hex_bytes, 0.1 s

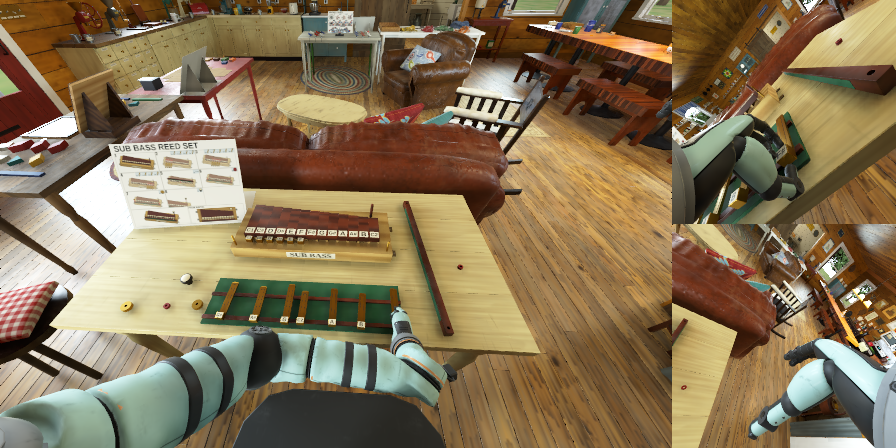R 475 142 322, 0 100 0, 53 0 85, 81, tips 13 -10 103, 18 89 104, 3 90 105. L 156 636 225, 0 98 22, 2 22 -97, 15, tips 14 -20 90, 14 -59 91, 5 -36 63. Base. Camera 1450, 0 73 69, 100 1 0

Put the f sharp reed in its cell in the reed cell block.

800800800800800800000800800800800800800800800800800801805800800800E568077DF800806820800800800800800800800
